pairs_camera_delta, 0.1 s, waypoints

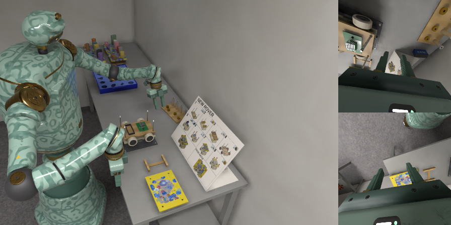R -203 248 967, -5 80 60, -31 -58 75, 62. L -55 -37 1454, 14 89 44, 83 -35 43, 34. Base. Camera 1008, 6 -80 -59

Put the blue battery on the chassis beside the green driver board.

R: position x=+0 y=+0 z=+0 rotation rx=+0.3 ry=-0.1 rz=+0.7 | L: position x=+0 y=+0 z=+0 rotation rx=+0.0 ry=+0.0 rz=+0.0 | base forward=+43 left=+14 turn_left=-6.6
